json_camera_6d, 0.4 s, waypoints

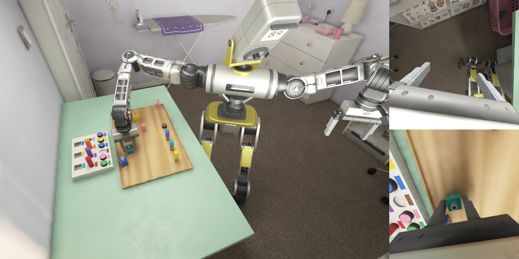R -315 86 1002, -3 74 67, 90 -27 33, 40. L 530 15 730, -3 74 67, -99 -12 10, 110. Base. Camera 781, 3 -74 -67
{"right": {"position": [-0.315, 0.086, 1.002], "rotation": [-0.428, -0.613, 0.664, 0.904, -0.267, 0.335], "gripper": 0.040}, "left": {"position": [0.530, 0.015, 0.730], "rotation": [-0.153, 0.658, -0.737, -0.988, -0.124, 0.095], "gripper": 0.110}, "base": [0.000, 0.000, 0.000]}

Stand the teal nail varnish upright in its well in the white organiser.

{"right": {"position": [-0.315, 0.083, 1.000], "rotation": [-0.428, -0.613, 0.664, 0.904, -0.268, 0.335], "gripper": 0.000}, "left": {"position": [0.530, 0.015, 0.730], "rotation": [-0.153, 0.658, -0.737, -0.988, -0.123, 0.095], "gripper": 0.110}, "base": [0.000, 0.000, 0.000]}
